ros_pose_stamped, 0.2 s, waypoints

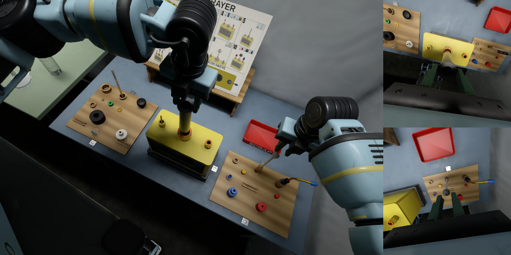R 567 -362 227, -1 0 -100, 7 -100 0, 21. L 476 -70 359, -1 0 -100, 7 -100 0, 45. Base. Camera 222 -203 769, 43 19 -88, 49 -87 6
right_pose: {position: {x: 0.5667, y: -0.3621, z: 0.2270}, orientation: {x: 0.999, y: 0.035, z: -0.003, w: 0.000}}
right_gripper: {position: 0.0213}
left_pose: {position: {x: 0.4764, y: -0.0703, z: 0.3588}, orientation: {x: -0.999, y: -0.036, z: 0.005, w: 0.002}}
left_gripper: {position: 0.0446}
base: {forward: 0.0000, left: 0.0000, turn_left: 0.000}

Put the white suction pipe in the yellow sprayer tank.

right_pose: {position: {x: 0.5665, y: -0.3621, z: 0.2273}, orientation: {x: 0.999, y: 0.035, z: -0.003, w: 0.000}}
left_pose: {position: {x: 0.4763, y: -0.0708, z: 0.3447}, orientation: {x: -0.999, y: -0.036, z: 0.004, w: 0.000}}
left_gripper: {position: 0.0399}
base: {forward: 0.0000, left: 0.0001, turn_left: 0.000}
